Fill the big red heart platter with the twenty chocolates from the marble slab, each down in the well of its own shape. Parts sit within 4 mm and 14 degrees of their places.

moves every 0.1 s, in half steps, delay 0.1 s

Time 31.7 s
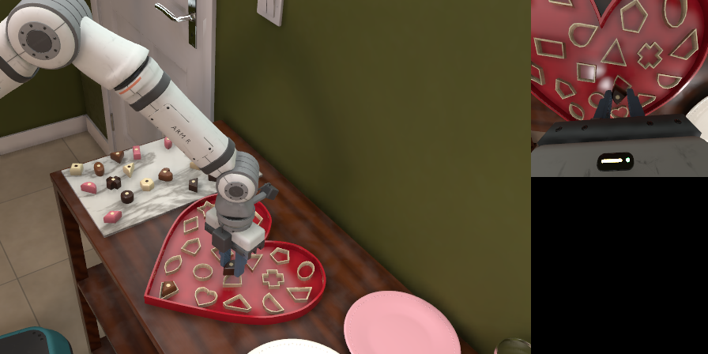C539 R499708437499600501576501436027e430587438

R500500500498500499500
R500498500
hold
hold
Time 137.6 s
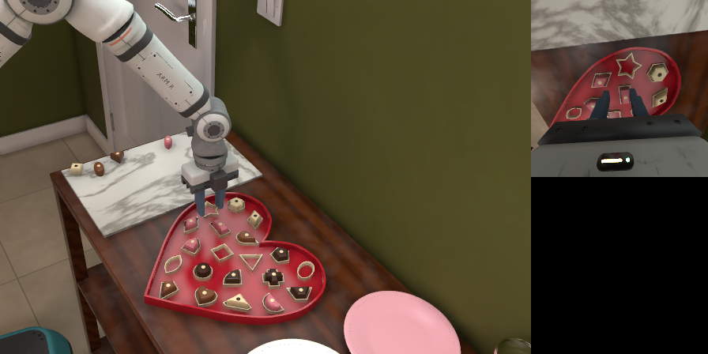C539 R482704477500600500582500557035e421579459

R380496568499510502500
R377500571501510503500
R374500572502510501500
R375500570502510501500
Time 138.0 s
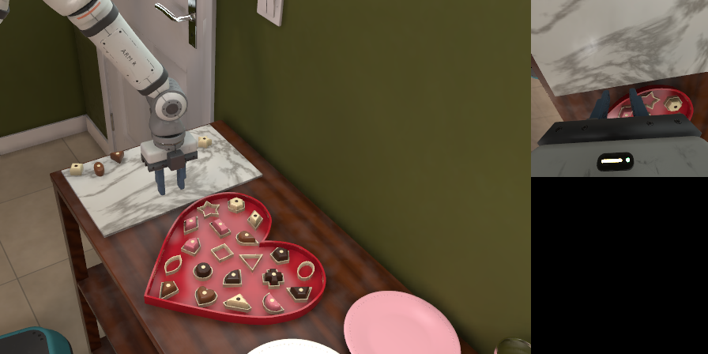C539 R459704490500600500586500551035e409571466

R374500572500508500500
R376500573499510502500
R377502571501510503500
R386512566501510503500
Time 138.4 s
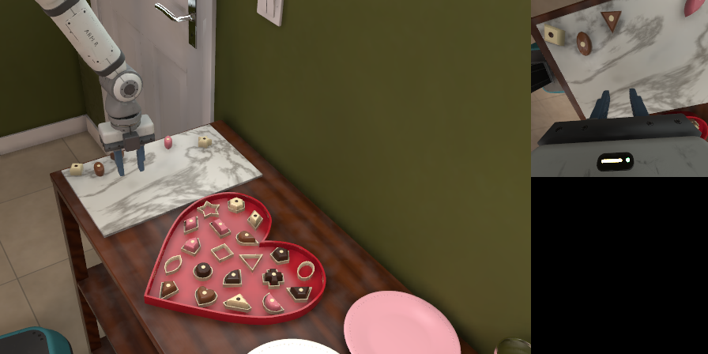C539 R434704504501600499589500545035e396566474

R398522559502508501500
R426526545
R453520529501504503500
R481512513
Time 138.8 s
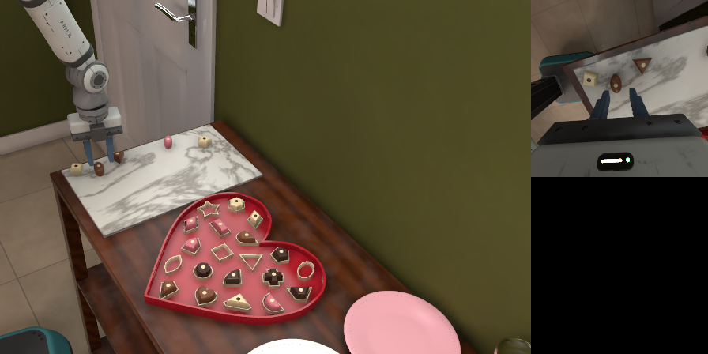C539 R415708515501600499591499541035e388566482

hold
hold
R500500500
hold
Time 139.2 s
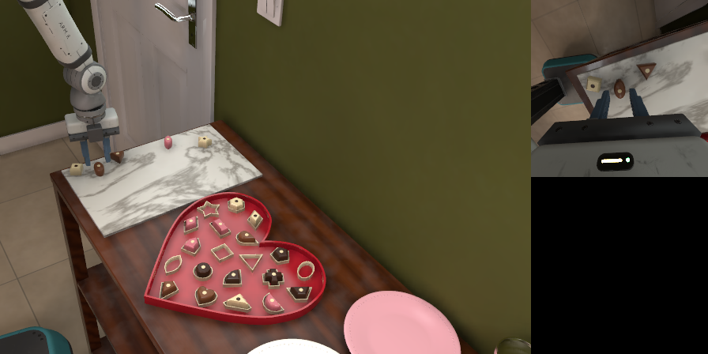C539 R414709516500600500592500540035e388566484

hold
R500512500501502498500
R500524500
R499528502500502500500
R501522503
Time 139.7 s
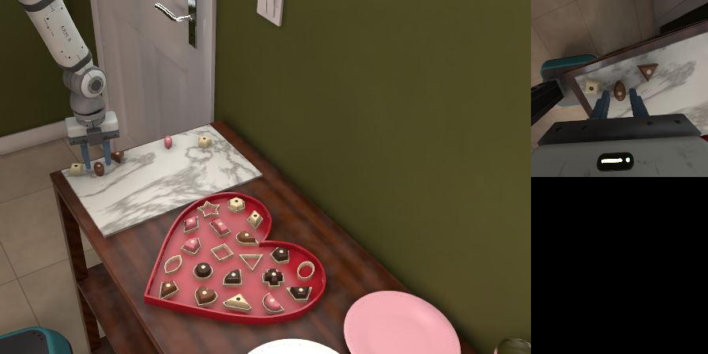C539 R414711516500600500592500539035e389568485

R500512500
hold
hold
R500500500
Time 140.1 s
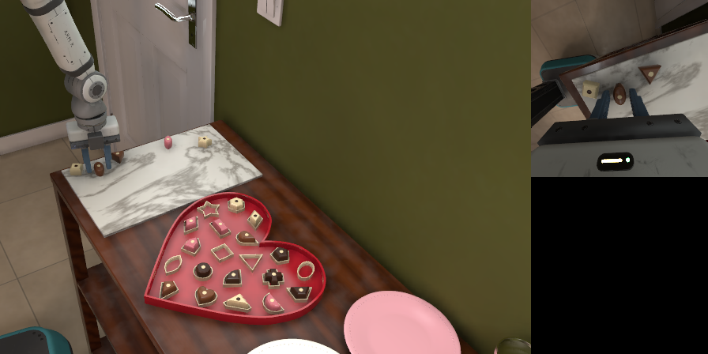C539 R414714516500600500592500538035e391570487

hold
R500500500500500500485
R500500500
hold
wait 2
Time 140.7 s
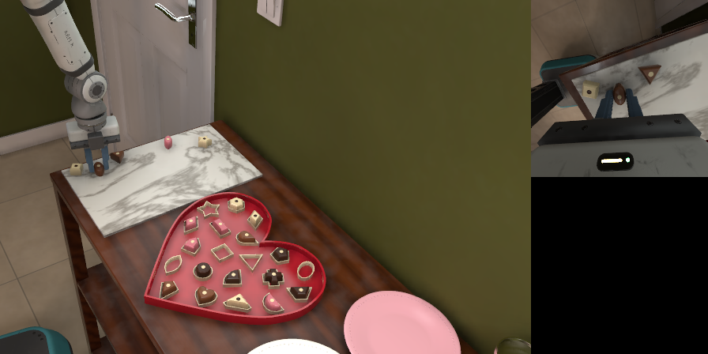C539 R414714516500600500592500538023e391570487

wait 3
R500482500
R503466499
R513454491500502500500
R531458481500506500500
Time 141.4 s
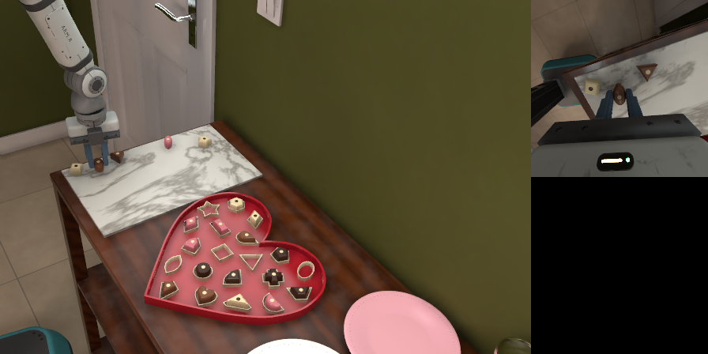C539 R414710516500600500592500538022e389568485

R560468466500512500500
R584478451500518500500
R605490439500522500500
R617496433500522500500
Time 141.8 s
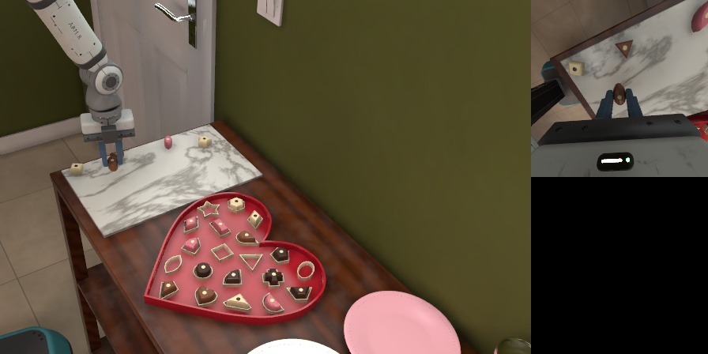C539 R427704508500600500596500530022e391565478

R620500430498522499500
R621500428498524499500
R621500428498524499500
R621500428500524500500
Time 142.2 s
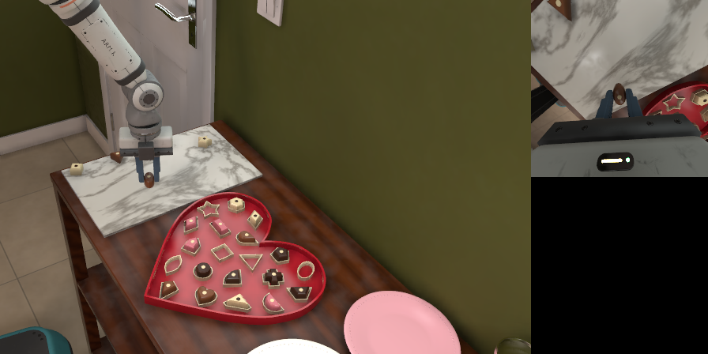C539 R448704496499600500599501516022e403568470

R622500431499524497500
R622500431499524497500
R620500430499524497500
R621500428500524500500
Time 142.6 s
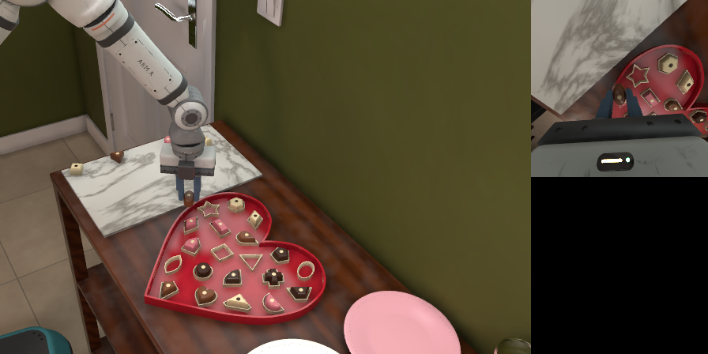C539 R472704482500600500600500499022e415575462

R620500430498524499500
R622500431498524499500
R620500432499524497500
R620500430501524498500
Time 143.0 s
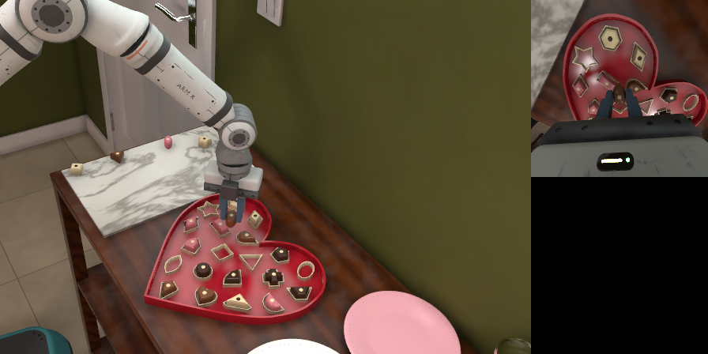C539 R500704467499600500598501481022e427585455

R620500430501524498500
R620502432498522499500
R611512437498522499500
R596522445498518499500
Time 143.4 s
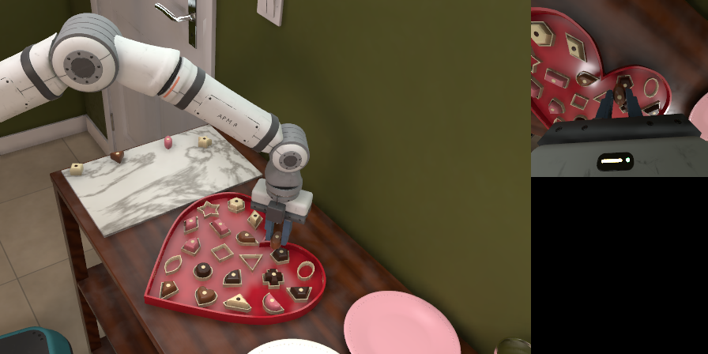C539 R524704453499600500594501465022e439601448

R569526459501514498500
R545522474501508498500
R520510490
R508504497499502497500
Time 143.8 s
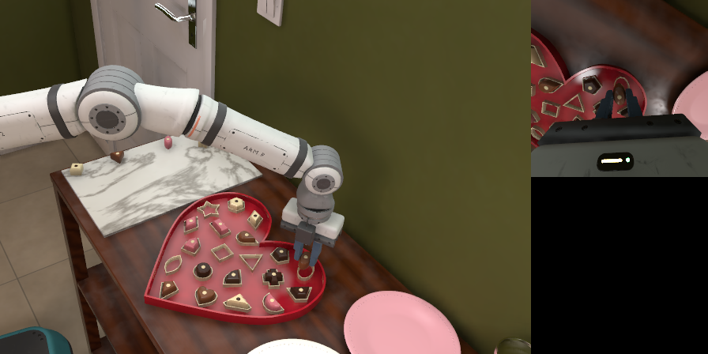C539 R537709446499600500590501457022e448620443

hold
hold
hold
R500512500
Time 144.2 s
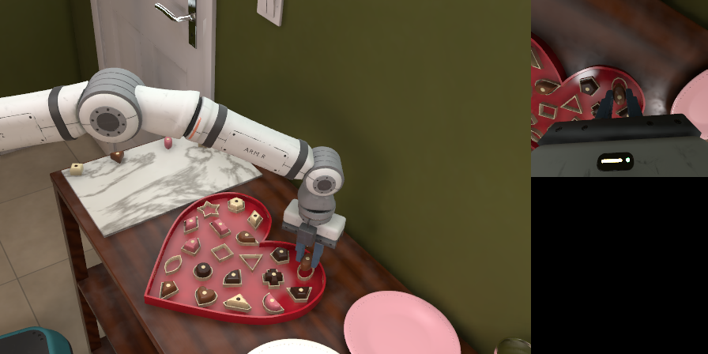C539 R537709445500600500590500457022e448621443

R500522500
R500528500
R500522500
R500512500
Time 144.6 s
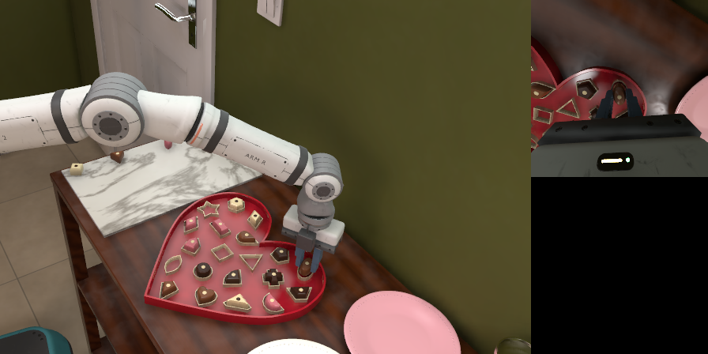C539 R537713445500600500590500457022e449623443

hold
R500500500
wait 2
R500500500499500502507
hold
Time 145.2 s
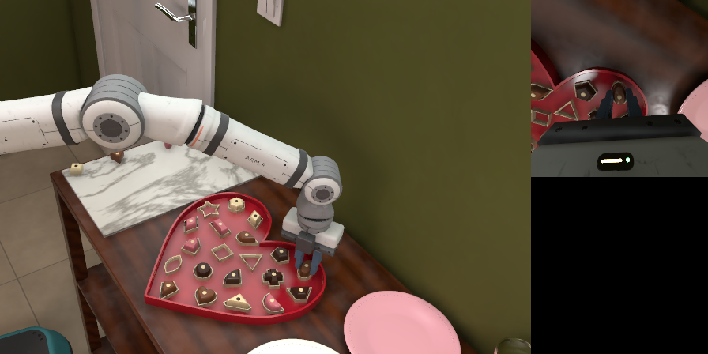C539 R537714445500600500590500457022e449624443

hold
hold
hold
hold
